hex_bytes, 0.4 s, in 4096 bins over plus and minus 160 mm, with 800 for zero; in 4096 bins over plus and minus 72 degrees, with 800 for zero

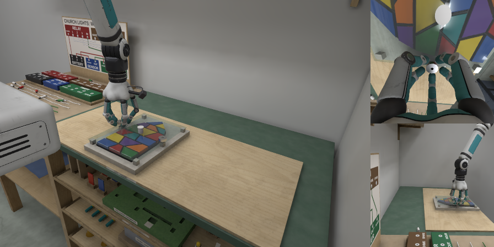R -217 371 757, 0 100 0, -98 0 -22, 34, tips 0 -24 146, 24 -8 147, 15 20 146, -15 20 146, -24 -8 147. Base. Camera 438, 2 44 90, 100 -5 0

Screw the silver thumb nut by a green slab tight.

7F38057FA80480036EC9B800800800800800800800800800800800800800800800800800800
